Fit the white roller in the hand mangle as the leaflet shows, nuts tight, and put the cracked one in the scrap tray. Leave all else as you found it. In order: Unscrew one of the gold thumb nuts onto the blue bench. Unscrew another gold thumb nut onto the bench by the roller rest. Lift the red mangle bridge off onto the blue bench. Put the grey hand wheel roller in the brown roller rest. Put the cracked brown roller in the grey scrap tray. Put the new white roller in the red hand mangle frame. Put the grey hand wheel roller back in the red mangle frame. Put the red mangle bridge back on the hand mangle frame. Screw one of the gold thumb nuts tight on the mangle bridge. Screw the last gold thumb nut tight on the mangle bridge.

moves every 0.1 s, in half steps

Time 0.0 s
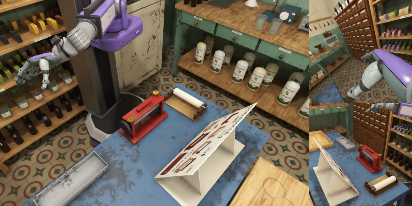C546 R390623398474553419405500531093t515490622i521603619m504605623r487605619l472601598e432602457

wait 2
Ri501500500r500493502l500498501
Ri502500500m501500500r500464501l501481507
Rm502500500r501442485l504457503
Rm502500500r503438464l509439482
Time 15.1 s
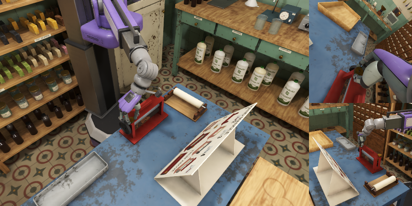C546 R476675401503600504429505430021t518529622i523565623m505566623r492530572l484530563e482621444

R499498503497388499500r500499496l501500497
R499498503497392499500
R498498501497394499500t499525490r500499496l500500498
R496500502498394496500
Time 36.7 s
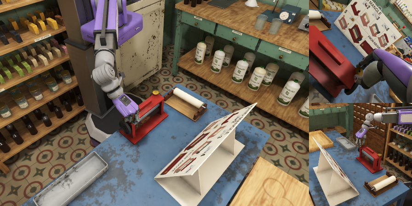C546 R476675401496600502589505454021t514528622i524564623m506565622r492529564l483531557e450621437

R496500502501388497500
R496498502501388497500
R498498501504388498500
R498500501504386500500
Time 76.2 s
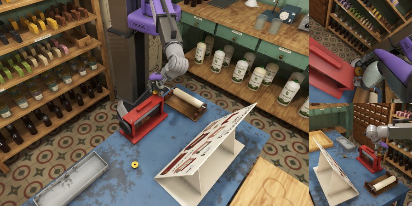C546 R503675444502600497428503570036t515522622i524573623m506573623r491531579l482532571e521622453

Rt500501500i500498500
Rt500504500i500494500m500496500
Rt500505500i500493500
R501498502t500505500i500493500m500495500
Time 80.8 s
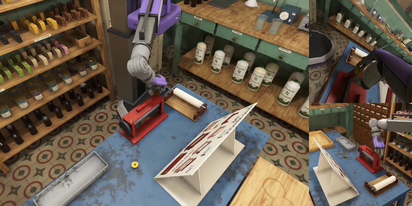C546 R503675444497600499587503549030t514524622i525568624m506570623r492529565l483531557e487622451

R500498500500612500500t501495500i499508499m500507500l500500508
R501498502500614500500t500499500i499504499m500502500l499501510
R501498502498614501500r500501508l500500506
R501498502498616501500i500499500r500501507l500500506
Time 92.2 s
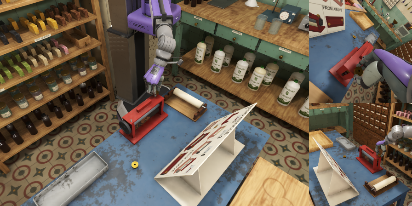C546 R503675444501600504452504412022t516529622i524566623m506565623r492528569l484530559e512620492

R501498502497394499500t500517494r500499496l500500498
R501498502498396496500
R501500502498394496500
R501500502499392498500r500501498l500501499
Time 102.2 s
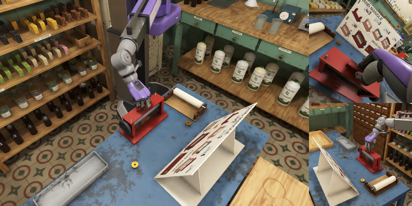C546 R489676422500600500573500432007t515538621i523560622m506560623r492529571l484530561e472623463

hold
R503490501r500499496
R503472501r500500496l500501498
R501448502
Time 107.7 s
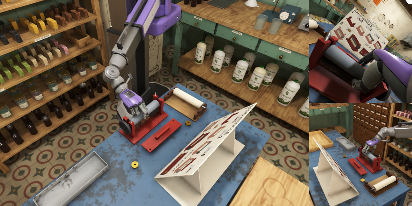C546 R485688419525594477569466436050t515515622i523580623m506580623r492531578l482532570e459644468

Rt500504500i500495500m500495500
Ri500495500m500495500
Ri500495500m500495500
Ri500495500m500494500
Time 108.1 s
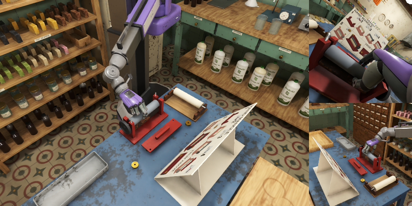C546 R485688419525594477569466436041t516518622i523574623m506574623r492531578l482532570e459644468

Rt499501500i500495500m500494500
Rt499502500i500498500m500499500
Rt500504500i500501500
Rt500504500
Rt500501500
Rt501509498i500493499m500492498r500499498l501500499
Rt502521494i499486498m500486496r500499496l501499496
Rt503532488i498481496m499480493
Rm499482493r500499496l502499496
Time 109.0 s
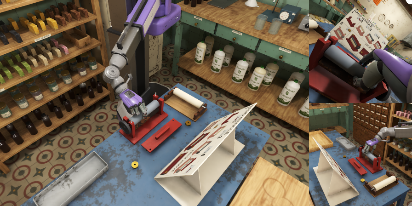C546 R485688419525594477569466436034t515522621i524571623m507571623r492531575l482532567e459644468

R501492502t503532488i498482496m499481493r500499496l502500496
R501474502r500499496l501500496
R501454502r500499496l501499496
R499436503t504533487m499483493r500499496l500499496
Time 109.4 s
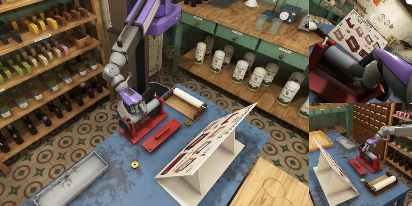C546 R486684419525594477569466436034t515522622i524570623m506571623r492529571l483531562e460640468

R499428503500504500500i498484496r500499496l500500496
R502424504500510500500r500499496l500500497
R519432513504522505500r500499496l500500498
R559446537520542515500
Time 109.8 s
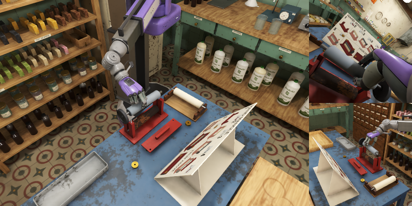C546 R486669419522595477564468430033t515522622i523570623m506570623r492528567l483531558e463627472

R594462560535556523500r500500497l500501499
R613470571542562524500
R616476569547562520500
R614478570551564516500m500483494r500501498l501500500
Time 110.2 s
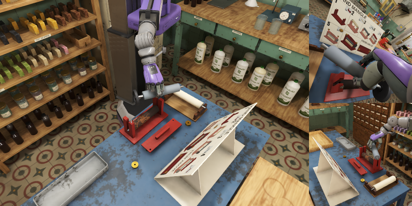C546 R507664434501600502530502405033t515522622i523571623m506570623r492528565l483531557e497612484

R609486568553566510500
R605504568552572502500
R592534561547576496500
R565572545536576492500
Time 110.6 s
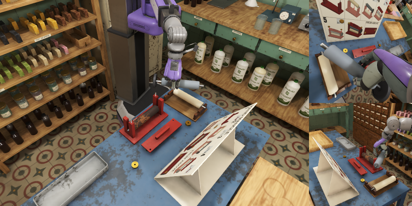C546 R529665449509593535479537409033t515522622i523571623m507571623r492529564l483531556e522608483

R539598531523572492500
R516598515511556495500
R503578505504540498500
R498550501500524500500
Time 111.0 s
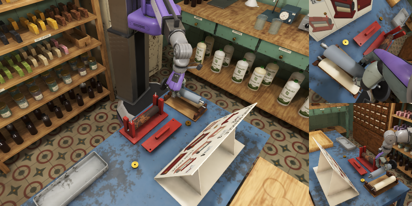C546 R535685454529588537446547430033t515522622i523571623m507571623r493529564l483531556e527624481

R498528501500514500500
R499512503
hold
hold
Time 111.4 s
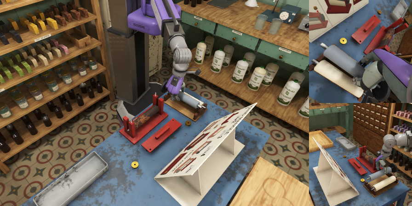C546 R535689454531588535442547434033t515522622i523571623m507571623r493529564l483531556e527628481

hold
hold
R499514498
R498532496500498500500
R498538496
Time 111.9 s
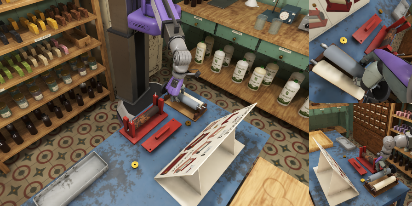C546 R535693453531588535442547433033t515522622i523571623m507571623r493529564l483531556e527631481

R497534499
R497526499
R498520501
R500510500
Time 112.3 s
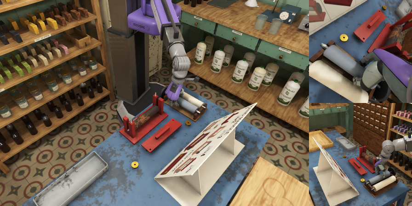C546 R535700453531588535443547433033t515522622i523571623m507571623r493529564l483531556e527636480

R500504500
hold
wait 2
R499498503t501517495i499491499m499491497
Rt500499500i500499500m500499500r500499500
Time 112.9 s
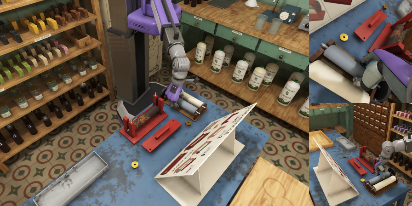C546 R535701453531588535443547433034t516522622i524572623m507571623r493529564l483531556e527637480

Ri500501500m500501500r500499500
Rr500501500
R500498500t500500499i500501500m500501500r500501500
Ri500501500
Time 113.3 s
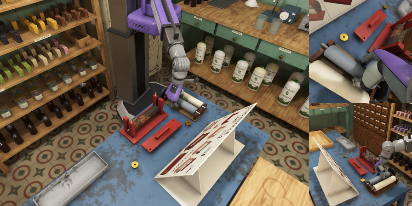C546 R535701453531588535443547433038t516520622i524573623m507573624r493529565l484531556e527637480

Rt500496500i500505500m500505500l500500501
R498496501t500495500i500505500m500505499r499501504l499500502
R493482494t500497500m500503499r499501506l499500508
R490462487500498500500t499500500i500501500l500499508
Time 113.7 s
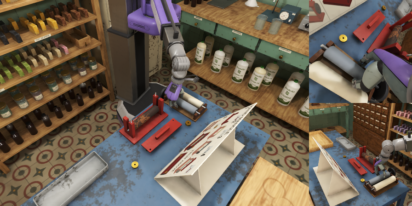C546 R534698452531588535443547433047t516516621i524578623m507577623r492530570l482531561e527636480

R489430485500488500500i500499500m499500500l500501507
R490404487500478500500r500501503l500501503
R493382490500470500500t500501500r500501503l500501502
R494374492498462501500r499501503l500501503
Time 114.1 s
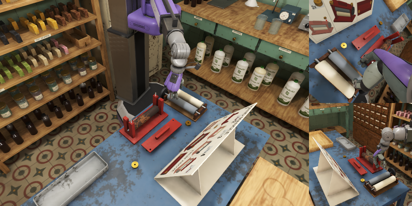C546 R532677449524589540455547424045t515517622i524577623m506578623r492531574l482531565e525620477

R483370488495452503500r499501503
R468382479486442504500l500501502
R441430468468434506500r500500502l500501502
R414482458452428507500
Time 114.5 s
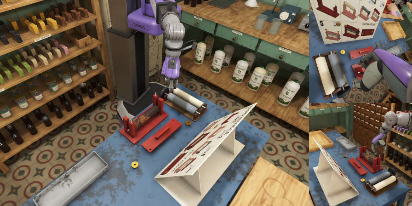C546 R522658443504595530492530405045t515518622i524577623m506578623r491532577l482532568e518603479

R399526454445430501500l500500502
R394550452442436494500
R390562454441440488500
R388566455443442482500l500500501
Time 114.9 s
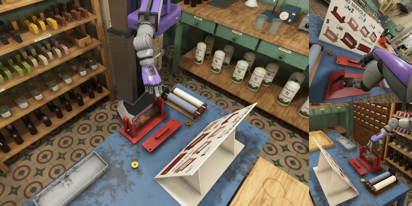C546 R500669432505600492538491408045t515518622i524577623m506578623r491531578l482532569e491616485

R402574460453444480500
R420584465462446480500
R456586476478456486500l501500501
R485582487490468493500
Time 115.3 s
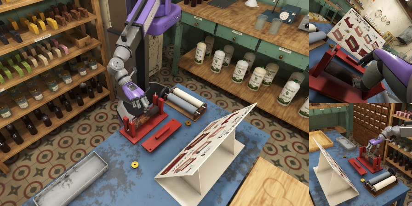C546 R487686424523594475565466432045t515518622i524577623m506578623r491531578l482532570e464639477

R505568491499480498500
R509552491
R510536493
R509526496
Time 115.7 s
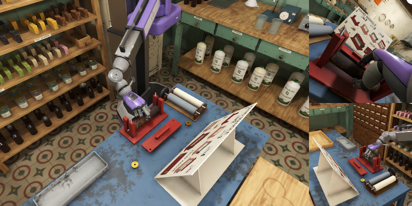C546 R489696423525594477569466436045t515518622i524577623m506578623r491531578l482532570e462650472

R505514497
R502504499
hold
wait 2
Rt500503500i500496500m500497500
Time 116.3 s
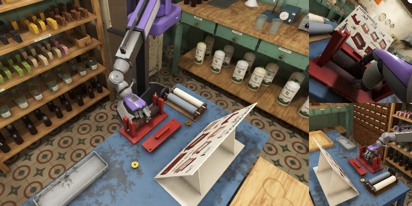C546 R489698422525594477569466436044t515518622i524577623m506578623r491531578l482532570e463652472

Rt500504500i500495500m500495500
Ri500495500
Rt500503500i500495500m500495500
Rt500498500i500499500m500495500
Rt500501500i500498500m500499500
Rt501513497i499493499m500495498r500499498l501500499
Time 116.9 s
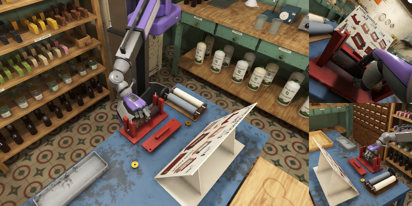C546 R489698422525594477569466436036t515520622i524572623m506572623r491531578l482532570e463652472

Rt502526492i498486497m500488495r500499496l501499497
Rt503532489i498482496m500483494l502499496
Rt503531489r500499496l502499496
R501490502t503532488i498481495m499483494r500499496l502500496
R501472502i498481496r500499496l501499496
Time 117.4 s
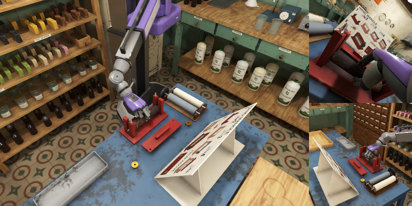C546 R489697422525594477569466436034t515522622i524571623m507571623r492530574l483531565e463652472

R501454502i498482496r500499496l501499496
R501442502t504532488r500499496l500499496
R501434502
R501434502r500499496
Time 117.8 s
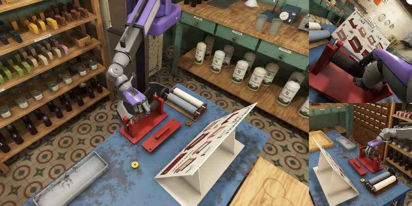C546 R489687422525594477569466436034t515522622i524570623m506571623r492529570l483530560e463642472

R501434502r500499496l501501499
R501436502
R495432498501500502500m499484494r500500496l500501499
R486430493502500504500
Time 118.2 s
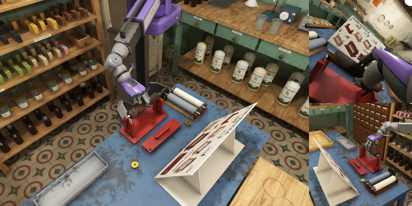C546 R489673422524594477569467436034t515522622i524570623m506570622r492528567l484530558e463631472

R463436478510500511500
R429454456521500521500
R403466439526500528500
R400470436526500528500
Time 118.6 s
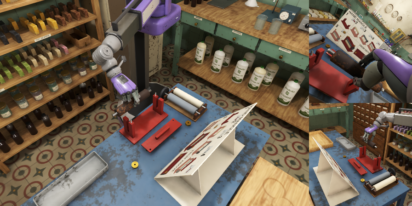C546 R475663414512599489572484433033t515522622i523570623m505570622r492528565l483531557e455616459

R410480445523500527500t503533487r500501497l501500500
R429496456519500522500
R452510472514500516500
R479518488
